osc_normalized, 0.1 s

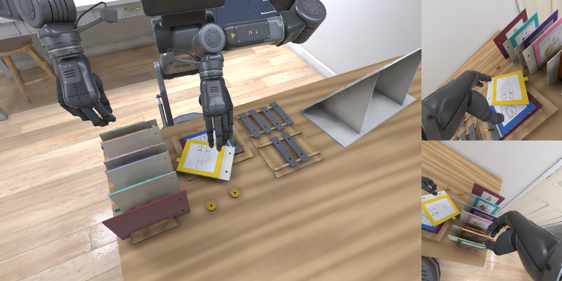R 446 -287 187, -13 12 -98, 99 -8 -14, 10, tips 15 34 125, 24 59 126, 7 59 125, -10 40 66, -21 40 59. L 478 -49 90, 6 -4 -100, -99 10 -6, 96, tips 14 0 125, 21 -105 125, 4 -120 123, -13 -104 123, -28 -104 102. Base. Camera 870 -165 556, -59 18 -79, 30 96 0

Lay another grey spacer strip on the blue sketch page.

[-0.018, -0.055, -0.033, -0.049, -0.126, 0.076, 0.79, 0.000, 0.000, 0.000, 0.000, 0.000, 0.000, 0.000, 0.000, 0.000, 0.000, 0.000, 0.000, 0.000, 0.000, 0.000, 0.000, 0.009, -0.024, 0.022, 0.014, 0.069, -1.00, 0.000, 0.000, 0.000, 0.000, 0.000, 0.000, 0.000, 0.000, 0.000, 0.000, 0.000, 0.000, 0.000, 0.000, 0.000, 0.000, 0.000, 0.000]
